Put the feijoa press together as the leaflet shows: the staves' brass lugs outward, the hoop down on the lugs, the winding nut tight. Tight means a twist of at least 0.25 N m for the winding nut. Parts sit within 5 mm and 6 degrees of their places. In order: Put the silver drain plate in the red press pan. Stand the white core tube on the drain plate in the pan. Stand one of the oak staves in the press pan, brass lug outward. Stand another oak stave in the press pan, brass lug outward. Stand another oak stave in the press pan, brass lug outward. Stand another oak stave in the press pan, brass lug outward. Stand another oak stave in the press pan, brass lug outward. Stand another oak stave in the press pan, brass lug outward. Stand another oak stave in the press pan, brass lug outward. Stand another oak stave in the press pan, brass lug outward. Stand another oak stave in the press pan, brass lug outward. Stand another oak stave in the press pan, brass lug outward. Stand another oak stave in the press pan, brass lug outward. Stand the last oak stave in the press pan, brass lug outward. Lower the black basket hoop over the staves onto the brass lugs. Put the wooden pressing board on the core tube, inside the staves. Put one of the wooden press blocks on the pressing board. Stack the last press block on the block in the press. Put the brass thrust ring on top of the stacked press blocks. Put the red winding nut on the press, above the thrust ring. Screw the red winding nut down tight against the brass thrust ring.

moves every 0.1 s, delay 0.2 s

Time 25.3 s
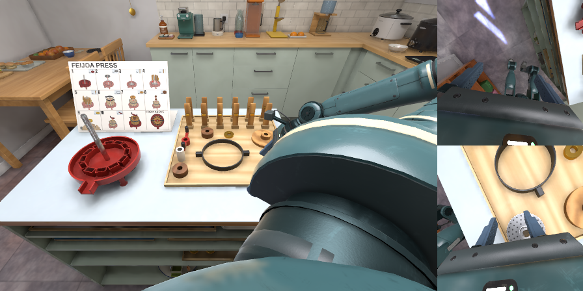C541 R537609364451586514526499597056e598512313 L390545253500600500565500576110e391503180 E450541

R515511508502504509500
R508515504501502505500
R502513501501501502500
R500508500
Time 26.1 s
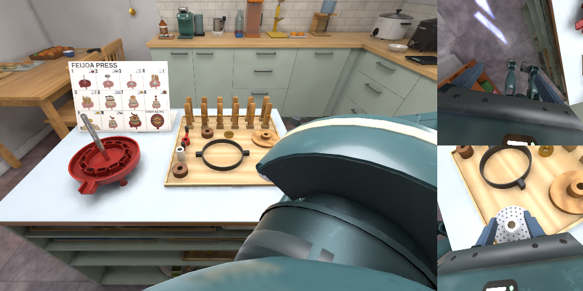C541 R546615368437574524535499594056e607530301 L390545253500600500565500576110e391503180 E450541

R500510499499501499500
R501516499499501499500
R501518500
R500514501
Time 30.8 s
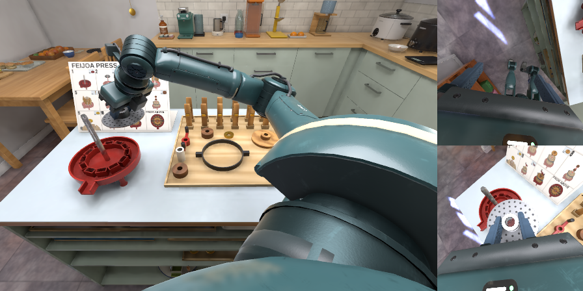C541 R428566369444575535552499585033e532551358 L390545253500600500565500576110e391503180 E450541

R458485500501502501500
R465492499
R476502500500501501500
R487511501
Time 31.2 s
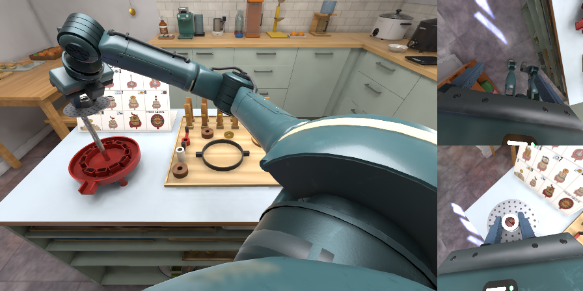C541 R407559369445575537555499583033e509547355 L390545253500600500565500576110e391503180 E450541

R495514501
R499511500500500500500
R500506500
hold
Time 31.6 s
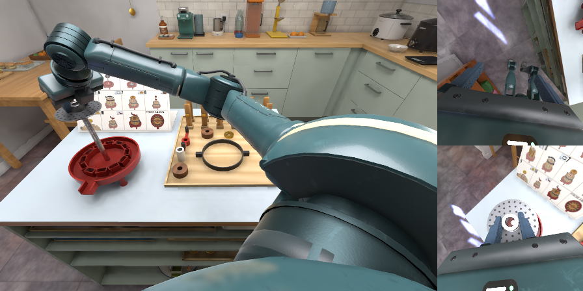C541 R402564369445575537556500583033e502548353 L390545253500600500565500576110e391503180 E450541

R501499500
Re501497501
hold
hold
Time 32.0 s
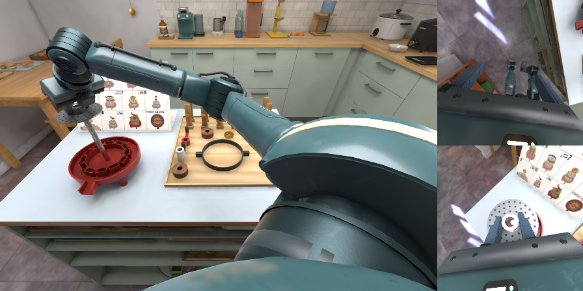C541 R402565370445575537556500583033e503549353 L390545253500600500565500576110e391503180 E450541

R500502502
R499504504
R499508503
R500512500
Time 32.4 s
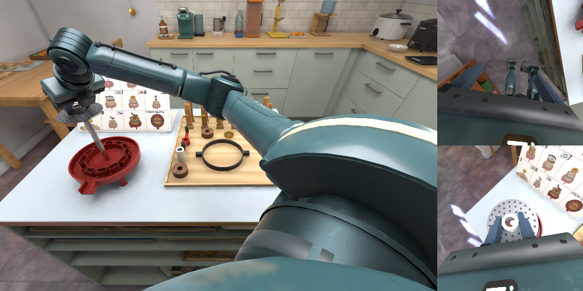C541 R402565370445575537556500583033e503548353 L390545253500600500565500576110e391503180 E450541

R501521499
R500528500
R500531500
R500532500
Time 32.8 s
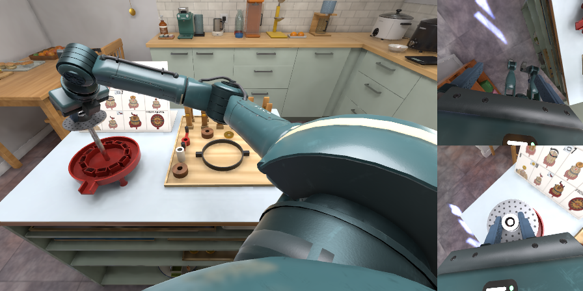C541 R402573371445575537556500583033e504551353 L390545253500600500565500576110e391503180 E450541

R500532500e504511499
R501531500
R501531500
R500532500
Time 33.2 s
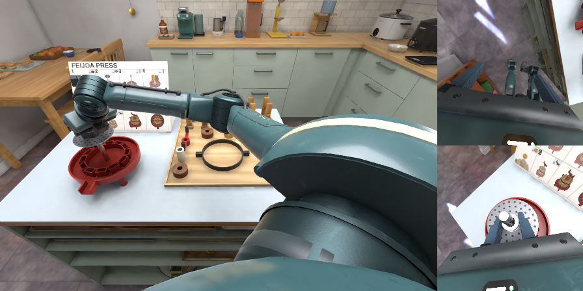C541 R402587371445575537556500583033e505558352 L390545253500600500565500576110e391503180 E450541

R500531499
R500531499
R500528500
R500523500
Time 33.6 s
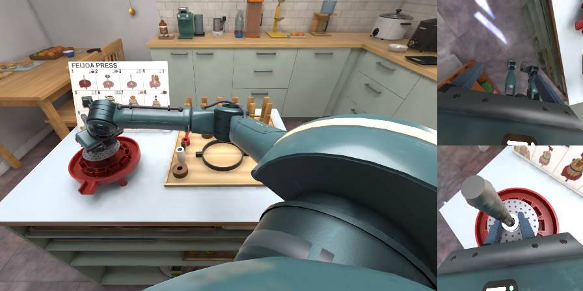C541 R402602371445575537556500583033e507564351 L390545253500600500565500576110e391503180 E450541

R500516500
R500511499
hold
R501501500
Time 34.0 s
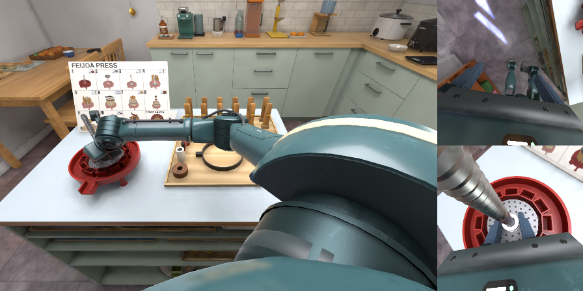C541 R402611371445575537556500583033e507569349 L390545253500600500565500576110e391503180 E450541

hold
hold
R500500500500501500510
hold
hold
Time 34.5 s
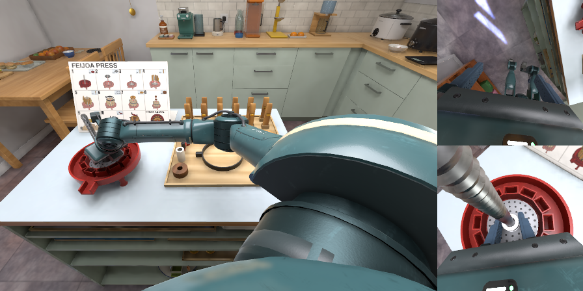C541 R402612371445575537556499583033e507569349 L390545253500600500565500576110e391503180 E450541

hold
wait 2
R504495498500500500509
R509489495e508493506
R513484492
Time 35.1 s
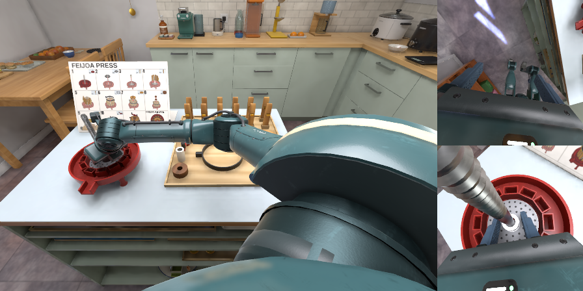C541 R402612371446575538556500583043e507569349 L390545253500600500565500576110e391503180 E450541

R518482492500501500500
R527485499500505500500
R538490507500510500500
R550495514500514500500
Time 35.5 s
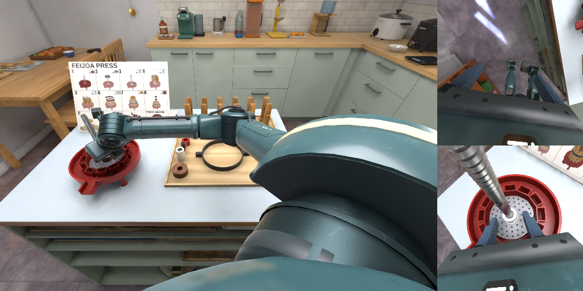C541 R407606368446575538557500582052e512567352 L390545253500600500565500576110e391503180 E450541

R557496518500516500500
R560496518500517499500e543493505
R560496518500517499500e542490503
R558497518500517500500e541488501
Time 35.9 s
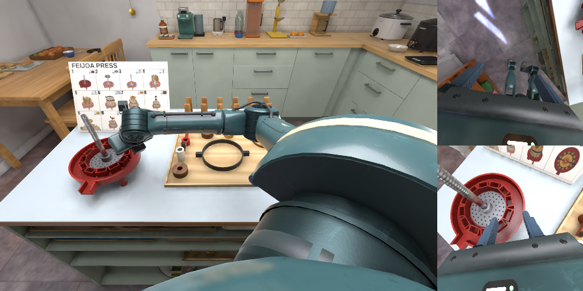C541 R428603373454575548572500570052e528566355 L390545253500600500565500576110e391503180 E450541

R554498516500516500500
R544501513500513499500
R531503510500509499500
R518511506500505500500
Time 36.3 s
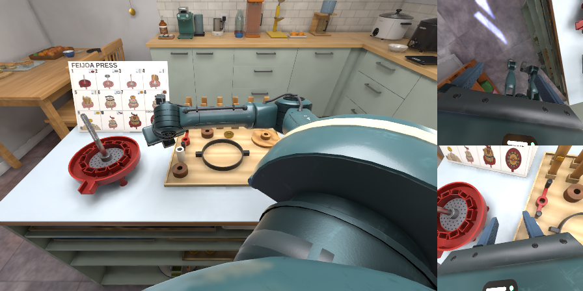C541 R454600380467575558587499549052e546561355 L390545253500600500565500576110e391503180 E450541

R507518502
R502518501500501500500
R500513500
R500508499
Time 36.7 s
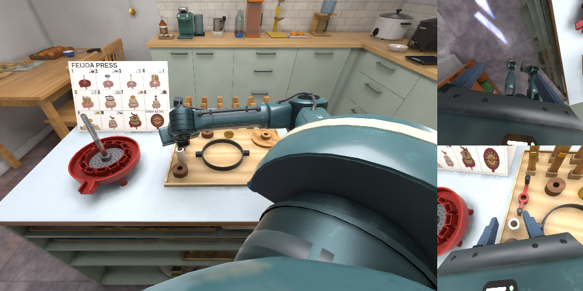C541 R463605383473575561591499542052e553560354 L390544253500600500565500576110e391502180 E450541

hold
hold
hold
R500505502
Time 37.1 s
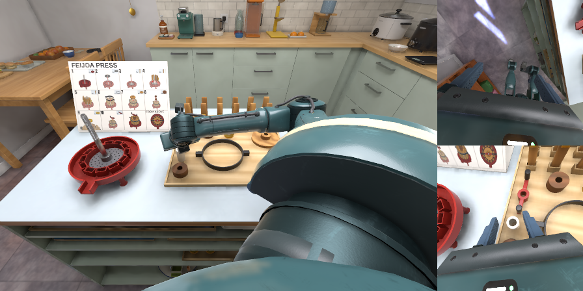C541 R463609383473575561591499541052e553561353 L390545253500600500565500576110e391502180 E450541

R500511503
R501517502
R501521501500500499500
R500517501
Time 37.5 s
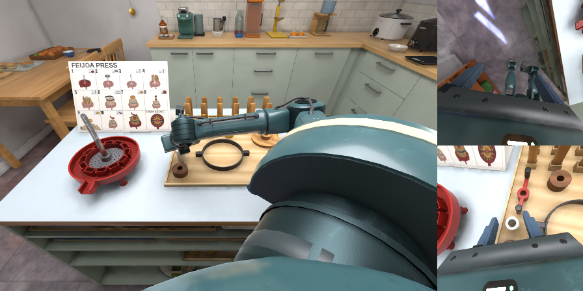C541 R463612384473575561591499541052e552562353 L390545253500600500565500576110e391502180 E450541

R500511500
R500505500
hold
hold
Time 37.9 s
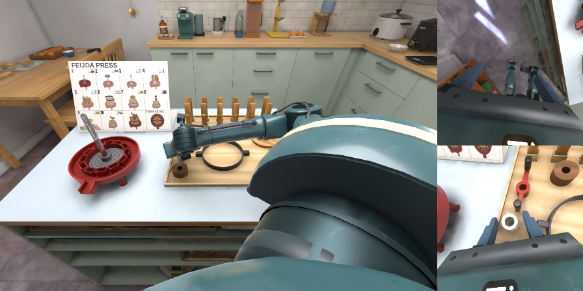C541 R463618384474575561591498541052e552565352 L390545253500600500565500576110e391502180 E450541

R500500500500501500469
hold
R500500500
hold
hold
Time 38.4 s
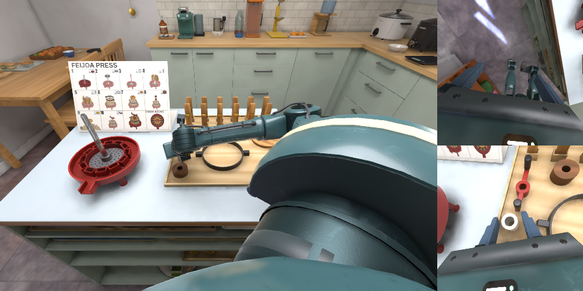C541 R463619384474575561591498540043e551565352 L390545253500600500565500576110e391502180 E450541

hold
hold
hold
R501494499500500500490
R500486499
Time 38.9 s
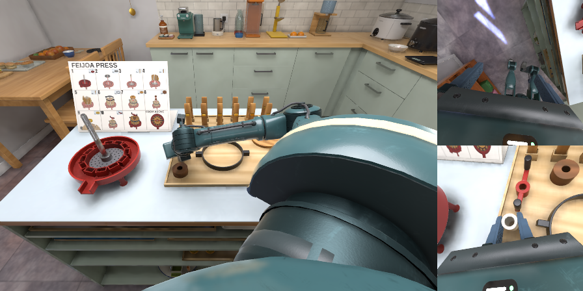C541 R463619384474575561591498540029e552565352 L390545253500600500565500576110e391502180 E450541

R496473498500499500500e500488504
R492462494500496500500
R488454490500493500500
R484450487500491500500
